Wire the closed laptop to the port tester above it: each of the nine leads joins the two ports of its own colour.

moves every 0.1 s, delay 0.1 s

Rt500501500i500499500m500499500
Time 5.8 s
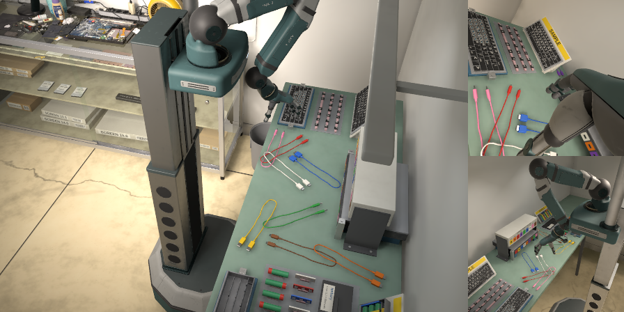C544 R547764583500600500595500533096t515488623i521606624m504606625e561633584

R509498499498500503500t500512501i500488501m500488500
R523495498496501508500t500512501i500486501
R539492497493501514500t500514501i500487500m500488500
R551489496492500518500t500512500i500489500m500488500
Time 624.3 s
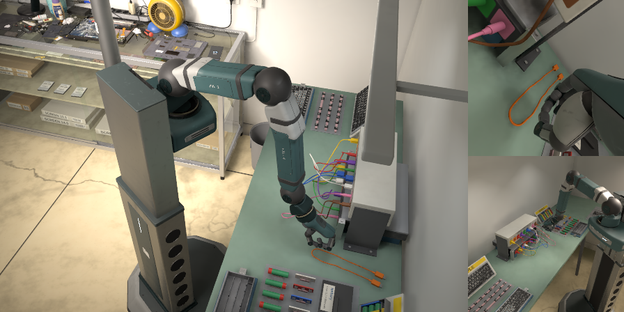C544 R573805459493598480595500468000t518539607i520551608m506543574e528668489

R504509499t500502499i500497499m500500499
Rm500500497
Rt500502499
Rm500500497
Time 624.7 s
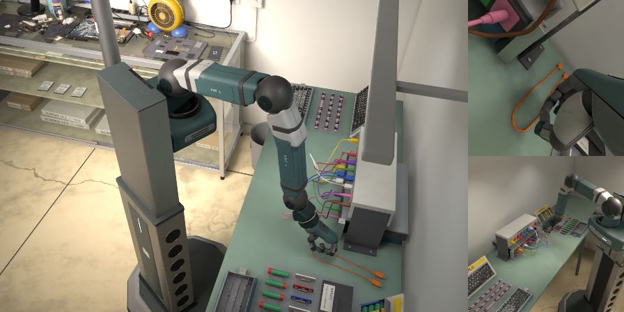C544 R574808459494598480595500469000t517539607i519551608m506543572e529671489

R500501501m500500497
R501507503500499500500
R501513505m500501498
R501514504500499500500
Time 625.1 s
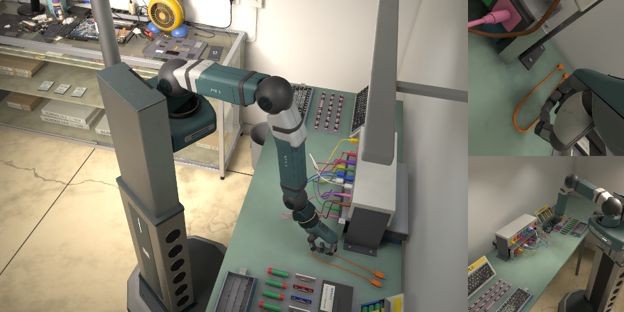C544 R575810460494598480595500469000t517539607i519550608m506543569e530674489

R501511503
R501508502i500499499
R500507501
hold
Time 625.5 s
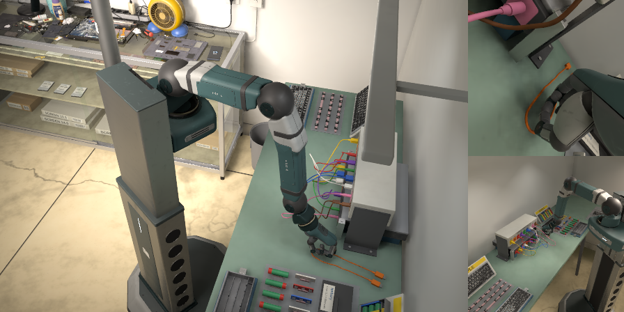C544 R575814461494598480595500470000t517539607i519551608m506544568e530677489

R500501500
hold
hold
R495500502
R490500503
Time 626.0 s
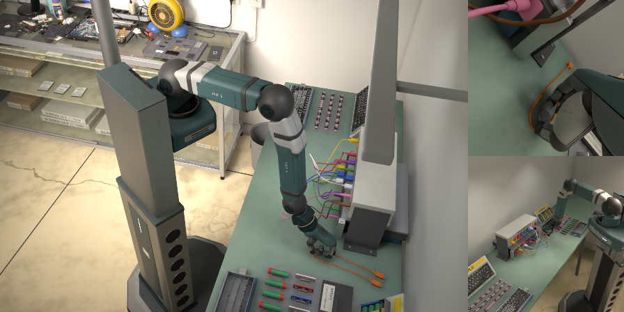C544 R574815461494598480595500470000t517539606i519551607m506544568e530678489

R485500505500501500500
R481500506
R480500506500501500500t501505497i501495497
R479500505500501500500t502514491i503487491
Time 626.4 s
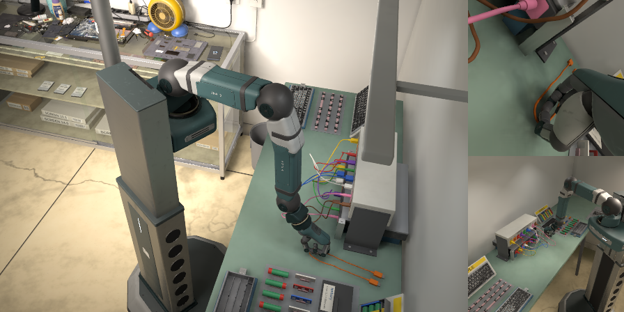C544 R568815463494598480595500469000t517539606i519551607m506544568e529676488

R478501505500502501500t504522484i505480484m500500498
R476501505500502501500t504523483i505480483m500500497
R473500504500503500500m500500497
R469500503500504500500t504523483m500500497
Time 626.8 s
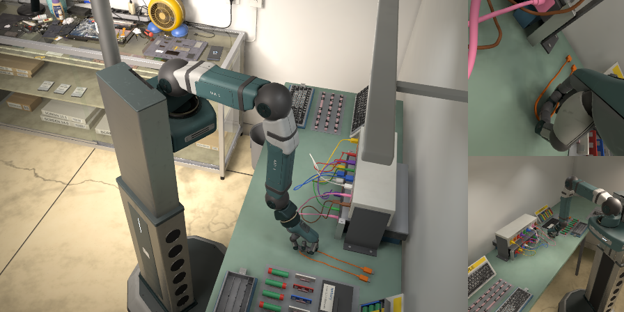C544 R558815465493598480594500466000t517540606i519550607m507544566e528675486

R468500502500505500500m500501498
R468500502500505500500t504523483
R468500503500504500500
R468500503500504501500m500500499
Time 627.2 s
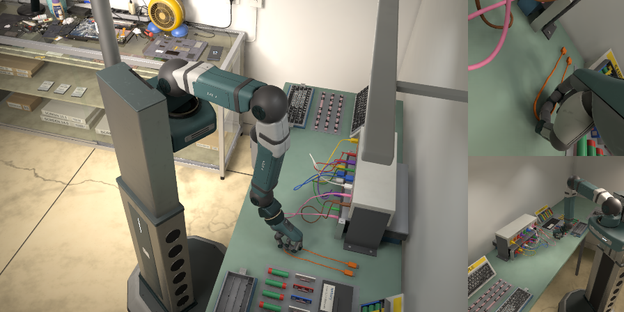C544 R545815466492598480592500460000t517541606i519550607m507545563e524675481

R467500504500505500500i505479482
R468500505500505500500
R468501507500505500500
R469501508500504500500
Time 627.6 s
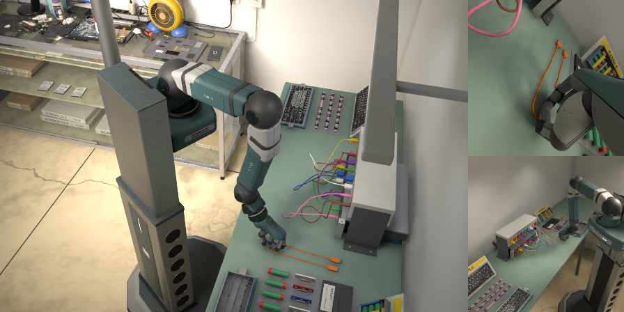C544 R531815468490598481589500454000t517541606i520550607m507545563e520676477

R471500512500503501500
R474500516500502501500
R479500521500500500500
R484501525500498500500
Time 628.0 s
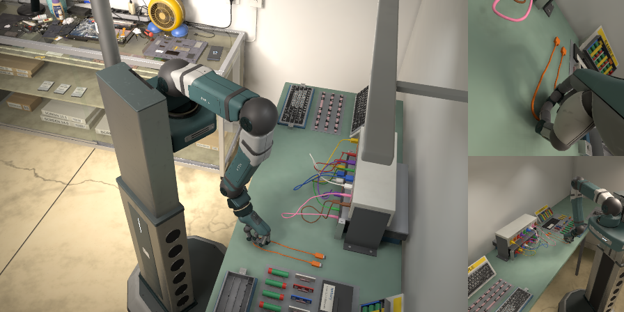C544 R518815476489598481587500450000t517541606i520550607m507545563e519680475

R489501528500495500500
R493500529500494500500
R497500530500492500500
R500501531500490500500
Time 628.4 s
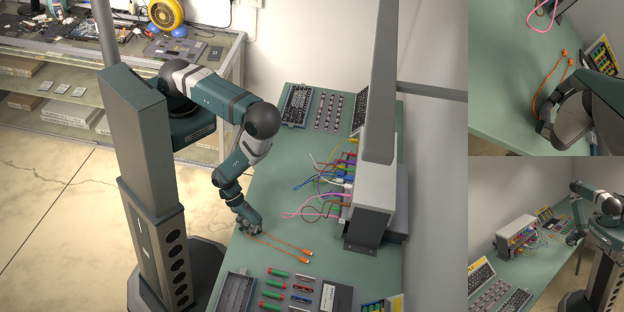C544 R515815488491598480591500458000t517541606i520550607m507545563e524685479

R503501532500489500500
R505500532500488500500
R508501532500487500500
R509501532500487500500
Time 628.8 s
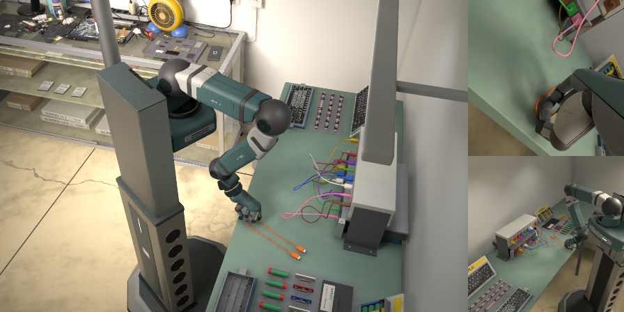C544 R517815501494597478597500474000t517541606i520550607m507545563e532689491

R509500532500486500500
R509500532500486500500
R510501532500486500500
R509501532501486500500
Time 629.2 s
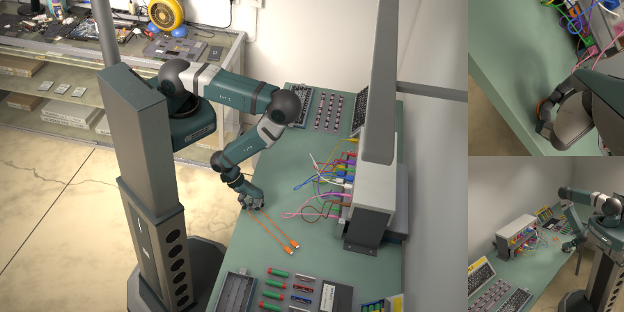C544 R520815512498597477600500492000t517541606i520550607m507545563e540690507

R508500527501488500500
R506501521500491500500
R504501512500495500500t504522484i505480483
R501500505500498500500t504521484i505481484
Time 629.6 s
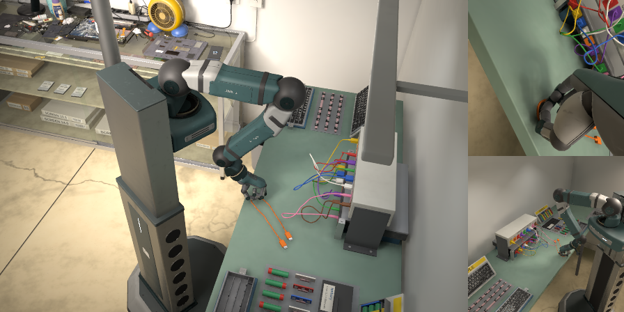C544 R523815522501597478600500508000t517541606i520550607m507545563e543690518

Rt504523482i505479482
hold
Rt504521484i505481484
R501498497500501500500t503514490i503489490m500500502
R503495494500502500500t501498498i500506498m500499504
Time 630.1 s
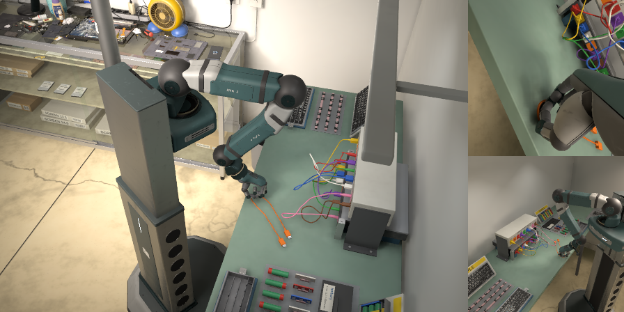C544 R523815523501597478600500509000t517541606i519550607m507545563e543689518

R509488492500503500500t500486501i498518500m500499509
R514482491t499484502i497518502m500499506
R516477489497497504500t499487502i498513502m500500506
R516476486493491508500m500500504
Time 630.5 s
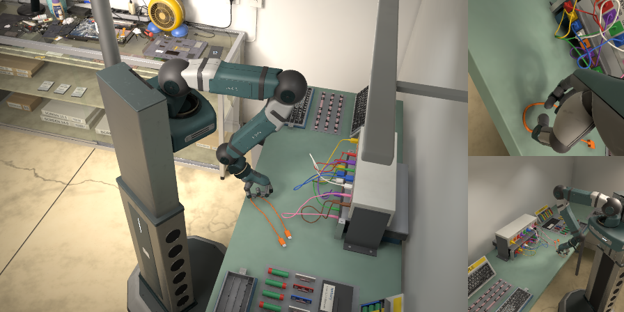C544 R528808519499597476600503508014t517527607i517568608m507544571e542678515

R514477484489484511500t500498500
R510480483488479514500
R508482483488476516500
R507484483489475516500
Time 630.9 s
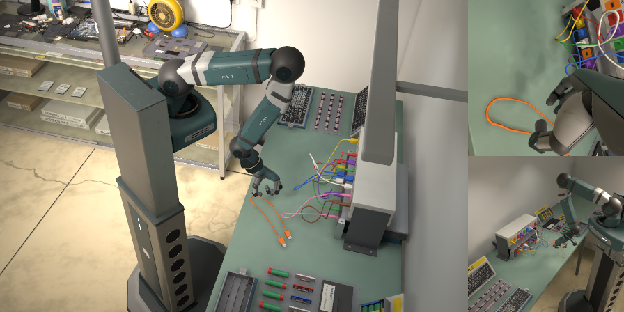C544 R533799511491590458591525533017t517525607i517570608m507544574e536658514

R507485483490474516500
R508488483491473516500
R512492483493473515500
R516496483494473514500
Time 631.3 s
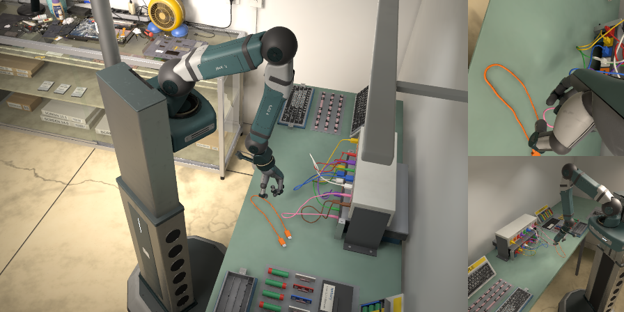C544 R536794505491582444568546557017t517525607i517570608m507544574e530647513

R521502483495472513500
R525507483496471513500
R528510483497471512500
R529511483498471511500
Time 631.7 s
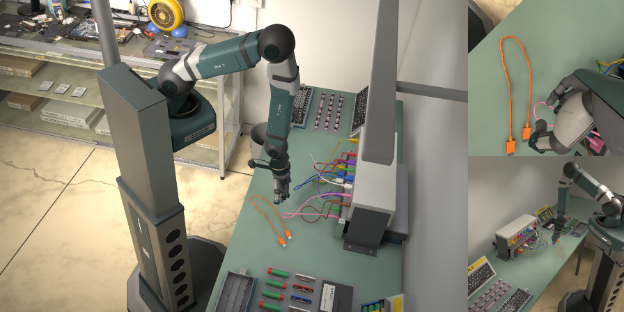C544 R546795497501577436529560574017t517525607i517570608m507544574e531649511

R530512483500470511500
R529512483501471511500
R525510485501475509500
R520507488502481506500
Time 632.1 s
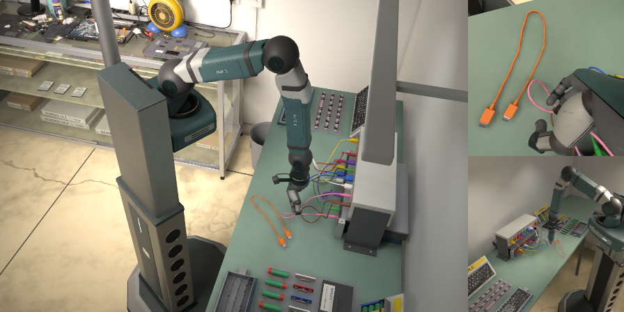C544 R559800490515578440486562577017t517525607i517570608m507544574e534657509

R511504493501489503500
hold
hold
hold
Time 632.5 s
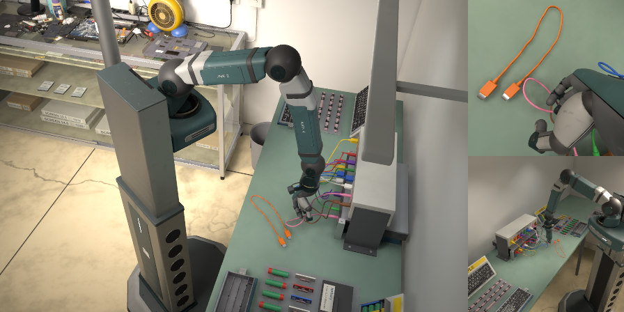C544 R563802488520580443473560575017t517525607i517570608m507544574e535660508

hold
Rt509515504i504491503m499497490
Rt509519503
Rt509520501i504490503
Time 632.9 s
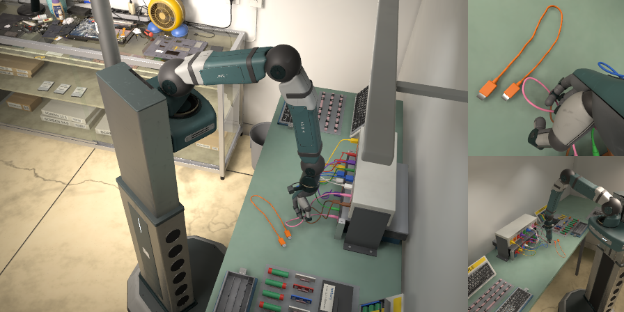C544 R563801488520580443473560575001t524536610i520563611m506541566e535660508

Rt507520498i501490502
Rt505513499i500490501
Rt504507502i499490501
Rt504503503i499490501
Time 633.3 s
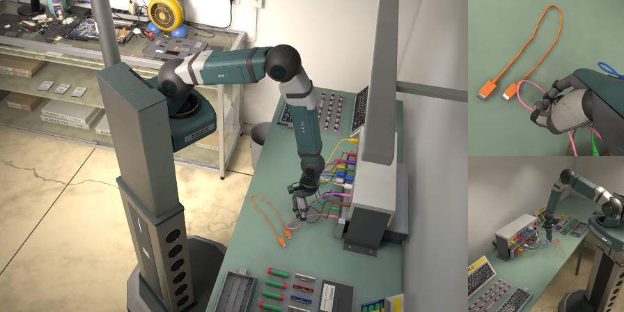C544 R563801488520580443473560575000t531550612i522556615m506541564e535660508

Rt504502503i499490500
Rt503500503i499490499
Rt503498503i499492500
Rt503498503i500496501
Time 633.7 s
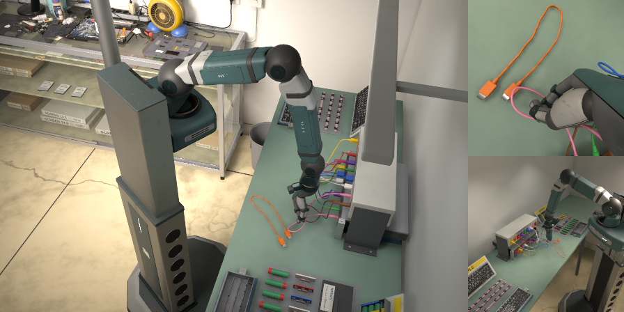C544 R563801488520580443473560575000t536550616i520544616m506541564e535660508

Rt503498503i500500503
Rt503498502i500502503
Rt503497501
Rt504497501
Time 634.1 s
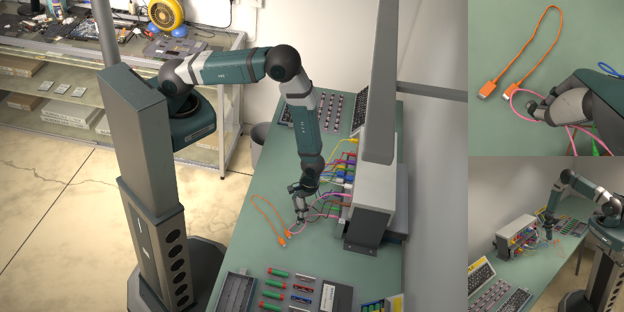C544 R563801488520580443473560575000t540547619i520545619m506541564e535660508

Rt496498502
Rt506499499
Rt507500498
Rt508500498
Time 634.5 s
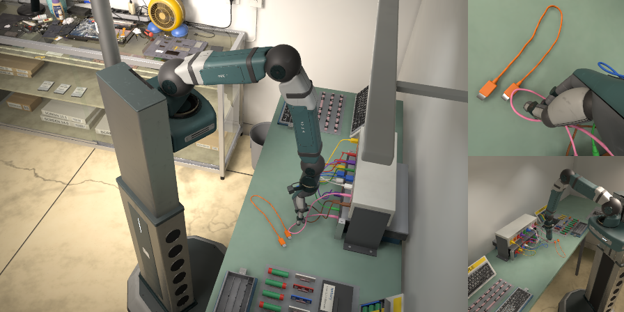C544 R563801488520580443473560575000t545545619i520545620m506541564e535660508

Rt507500498
Rt507500498
Rt506500498
hold
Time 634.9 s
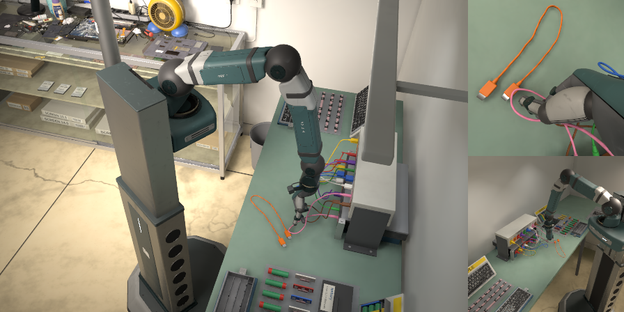C544 R563801488520580443473560575000t553545617i520545620m506541564e535660508

hold
hold
R492498502500496500500
R482496503500492500500
R473495503500490500500
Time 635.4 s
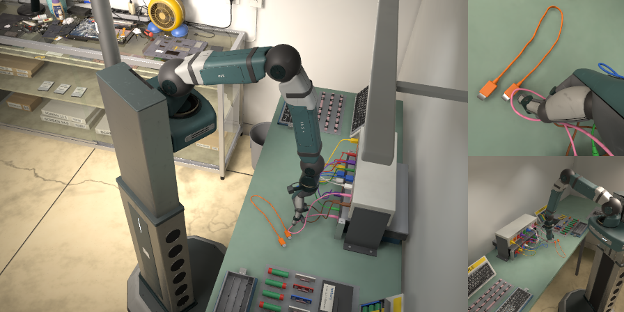C544 R561801489522580444470560574000t555545616i520545620m506541564e534658508

R469496501500490500500
R469499494
R473504486500501500500t500501500
R483509480500505500500
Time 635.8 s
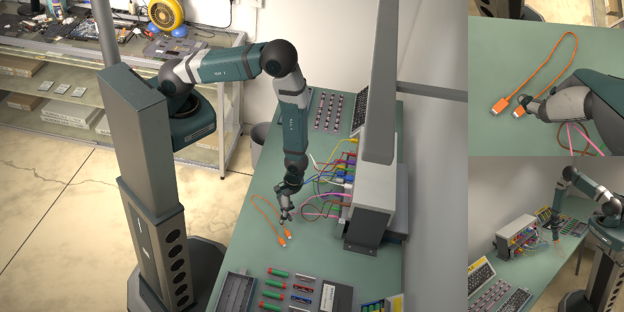C544 R549800487528580447463560571000t555545616i520545620m506541564e531655503

R493514477500506501500
R503519480500505501500
R509520486
R507517493
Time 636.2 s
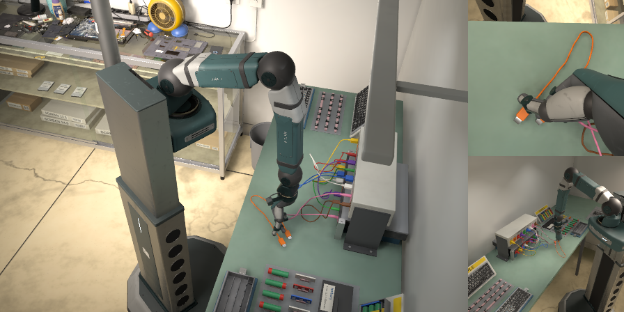C544 R547807479524580445468560573000t555546616i520545620m506541564e531662497

R503514498t500499500
R500510500
R500507501
Rt500501500
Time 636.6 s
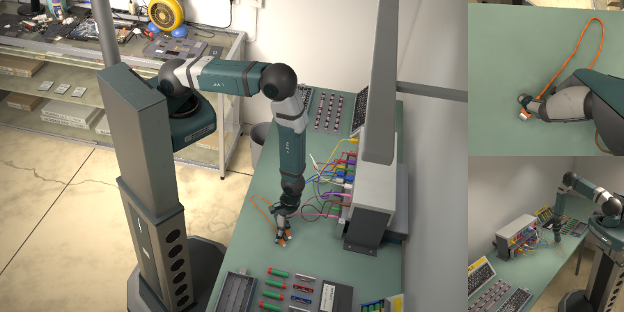C544 R548812477524580445468560573000t555546616i520545620m506541564e532667496

R500501500
hold
Rt500499500
Rt487504502
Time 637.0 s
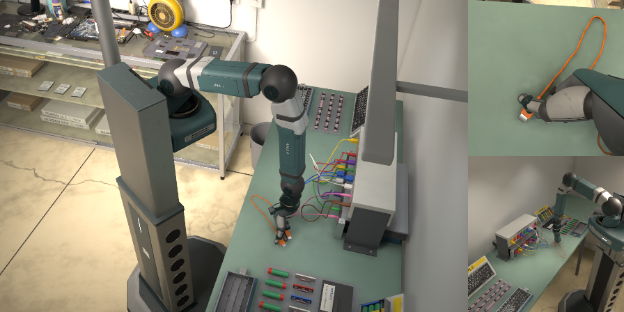C544 R548813477524580445468560573000t555546616i520545620m506541564e532667496

Rt485505502
Rt486505502
Rt486505501i501500500
Rt486505501
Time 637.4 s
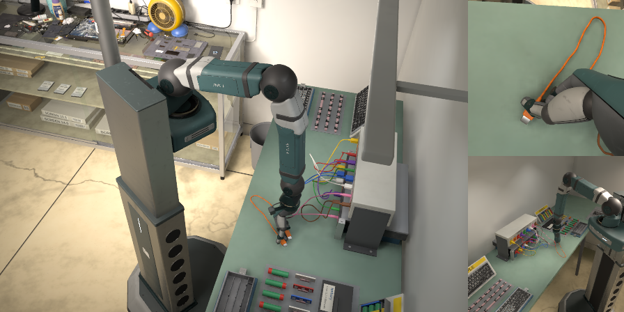C544 R548813478524580445468560573000t547547618i520546620m506541564e532667496

Rt486504501i501498499
Rt486506501
hold
Rt488506500
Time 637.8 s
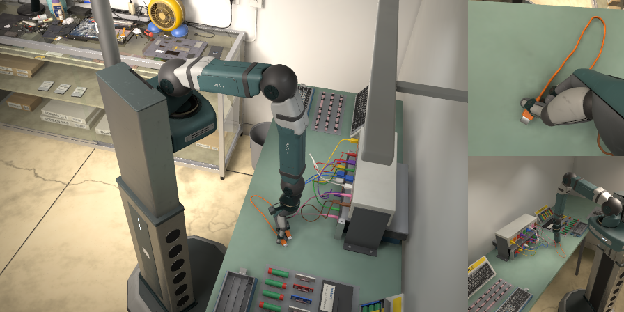C544 R548813478524580445468560573000t548545619i521545620m506541564e532667496

hold
hold
R500496500
R500491500
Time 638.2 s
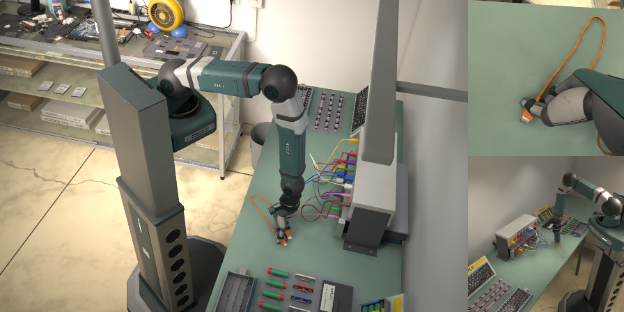C544 R548812478524580445468560573000t548545618i521545620m506541564e532667496

R501487501
R500485503
R501478508500498500500
R502472514500497500500
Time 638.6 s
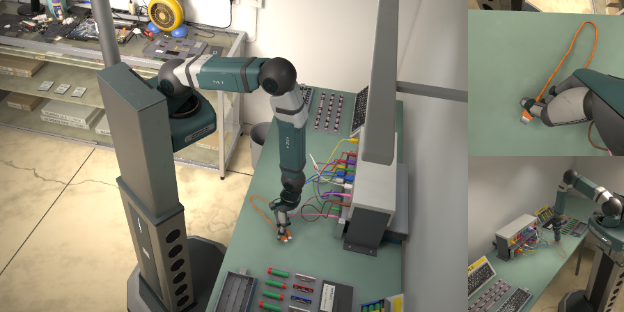C544 R549803480525580445467560573000t548545618i521545620m506541564e530660498

R503470519500495500500
R504472524500493500500
R507474529500490500500
R508476534500488500500
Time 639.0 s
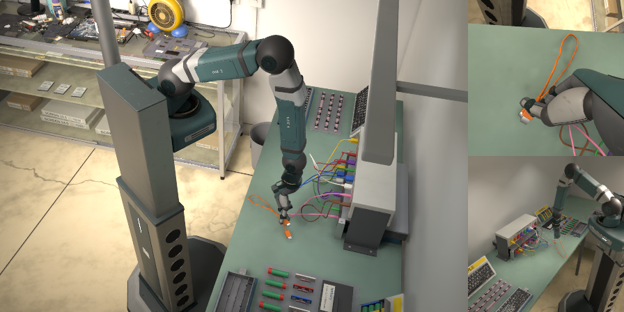C544 R550793489530580448460560569000t548545618i521545620m506541564e529648507

R509477537500486500500
R509479538500485500500
R508483539500483500500
R507487540500482500500
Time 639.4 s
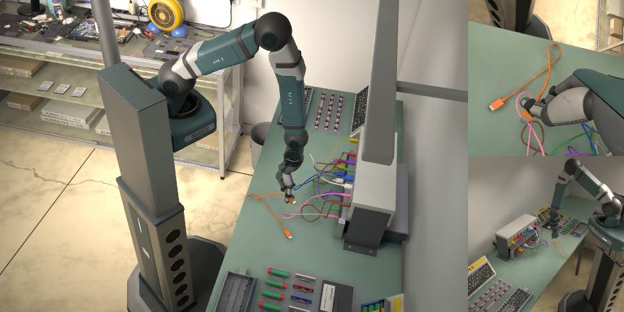C544 R554784506541580456446560558000t548545618i521545620m506541564e527640520

R506493539500481500500
R505498539500479501500
R506503537500479500500
R507507535500480500500
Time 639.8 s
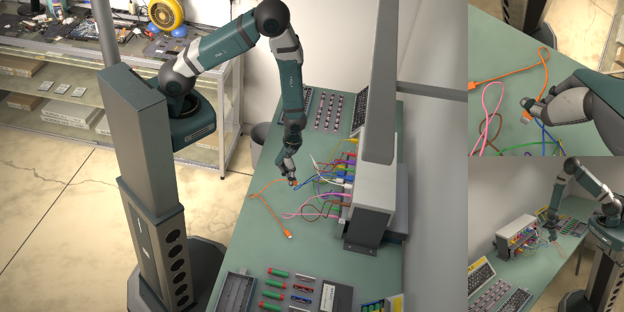C544 R557783523552580470431560540000t548545618i521545620m506541564e528638532

R509512530500482500500
R512516523500486500500
R516515513500490500500
R520512506500493500500
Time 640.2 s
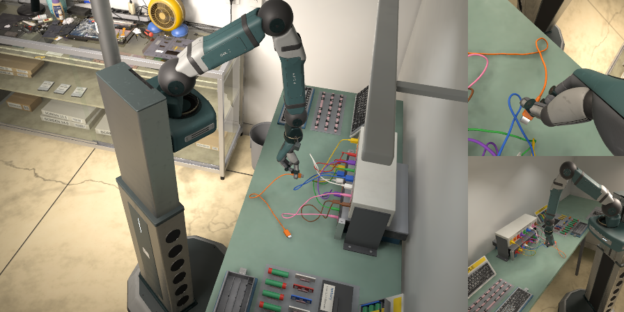C544 R562788534557580482424560524000t548545618i521545620m506541564e532644539

R522507500
R523504497
R522502495
R522502494
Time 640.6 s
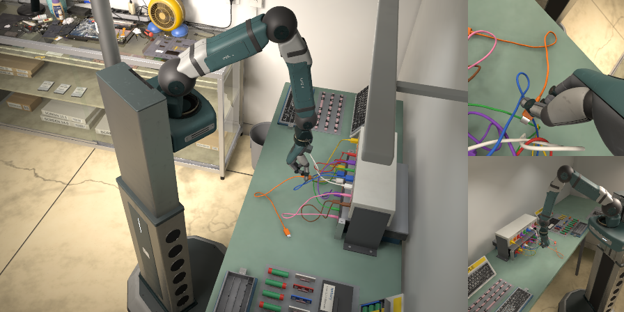C544 R572791534558580483423560522000t548545618i521545620m506541564e534649538

R522502494
R521501495
R520502497
R520503497
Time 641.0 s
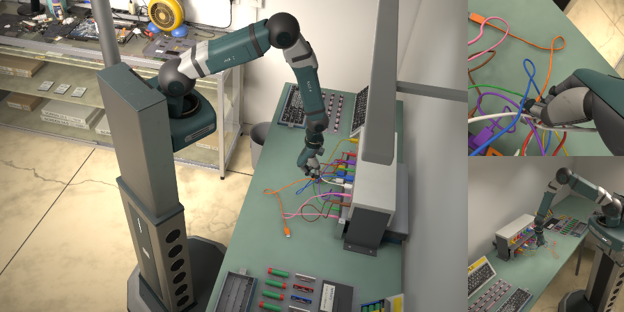C544 R581792532558580483423560522000t548545618i521545620m506541564e536652537

R520503497500501499500
R517504498500502500500
R515505500500505500500
R512507501500507500500
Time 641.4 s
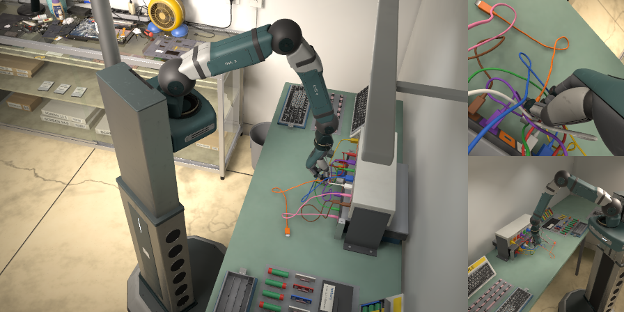C544 R588794531557580481424560525000t548545618i521545620m506541564e539657536

R510508500500507499500
R507509500500505500500
R505508500
R503507500
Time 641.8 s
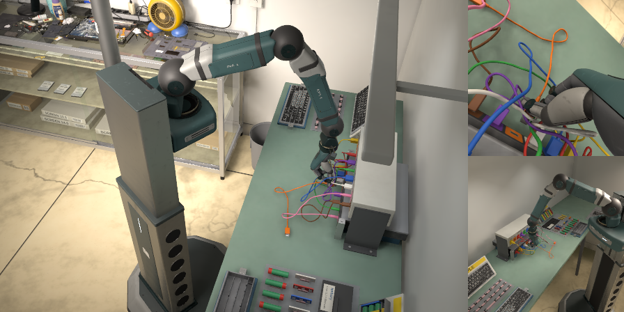C544 R592797531555580477426560530000t548545618i521545620m506541564e540662537

R501504500
hold
hold
hold
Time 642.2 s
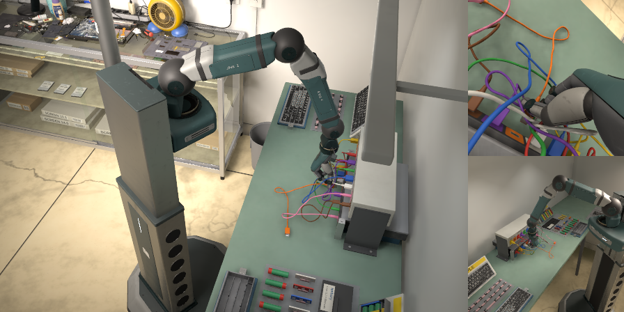C544 R592798531556580477426560530000t548545618i521545620m506541564e541663537

R504500499
R507500498500501500500
R508500497
R508500497
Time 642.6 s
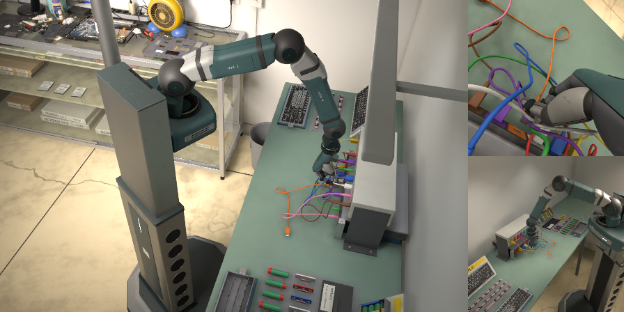C544 R594798530555580477426560531000t548545618i521545620m506541564e541664536

R507500498
R506500499
R504500499
R504500498
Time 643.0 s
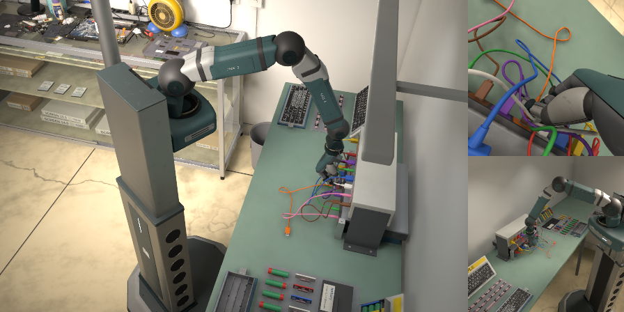C544 R596798529555580477426560531000t548545618i521546620m506541564e541665536

R505500498
R505500499500500499500
R503499499500499495500
R503499499500498490500
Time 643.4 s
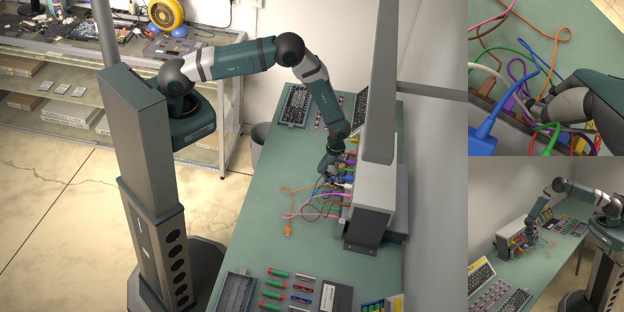C544 R597798529557579477428562531000t548546618i521547620m506541564e541665536

R503499499500497488500
R503499499500497488500
hold
R503499499500499497500
